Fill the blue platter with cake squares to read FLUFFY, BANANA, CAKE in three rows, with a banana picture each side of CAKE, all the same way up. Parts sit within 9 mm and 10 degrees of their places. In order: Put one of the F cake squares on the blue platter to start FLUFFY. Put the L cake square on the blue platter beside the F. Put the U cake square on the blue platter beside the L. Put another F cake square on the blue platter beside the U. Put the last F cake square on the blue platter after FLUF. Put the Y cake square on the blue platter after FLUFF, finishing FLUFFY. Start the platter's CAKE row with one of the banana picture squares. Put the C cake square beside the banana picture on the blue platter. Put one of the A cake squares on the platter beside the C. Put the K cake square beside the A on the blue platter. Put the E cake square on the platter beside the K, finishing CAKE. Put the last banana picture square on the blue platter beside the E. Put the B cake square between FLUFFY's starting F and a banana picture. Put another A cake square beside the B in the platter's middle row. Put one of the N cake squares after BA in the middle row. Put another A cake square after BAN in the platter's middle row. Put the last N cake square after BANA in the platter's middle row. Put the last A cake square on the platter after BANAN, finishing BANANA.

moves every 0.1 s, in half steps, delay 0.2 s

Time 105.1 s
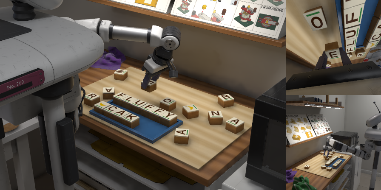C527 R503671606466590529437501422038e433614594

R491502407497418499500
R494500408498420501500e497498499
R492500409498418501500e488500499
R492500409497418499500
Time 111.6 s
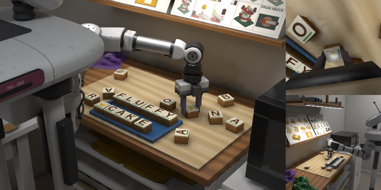C527 R542688586501600500594499534045e452621596

hold
R500500500500500500497
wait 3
R500494500500500500497
R500486500500500500496
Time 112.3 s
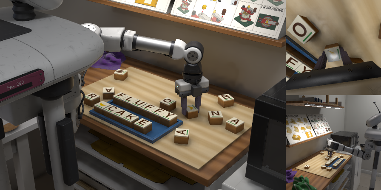C527 R542688586501600500594499534041e452621596

R500470500500500500509
R500456500500502500497
R498448496502508499500
R491450491500518500500e494498501
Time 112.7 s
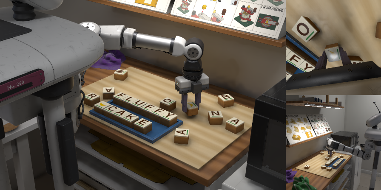C527 R542683585501600500594499534038e452620595

R484458483500534500509e489520508
R479470477500550500500e484520509
R471480468501566502500e480512506
R466488462501576502497
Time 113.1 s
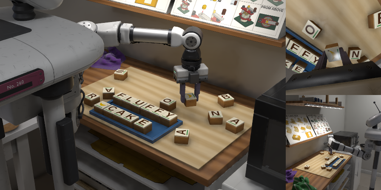C527 R539673582501600501599499511038e449620596

R463496461500582500509
R462498459498586501500e472506504
R460500460498586501500e474504503
R461500457500586500500e477510503
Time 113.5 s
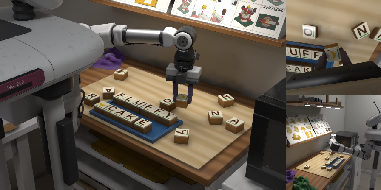C527 R532671575501600501592500460039e445622597

R461500457500586500500e480522506
R462500459501586502500
R462500459499586503500
R462500459498586501500
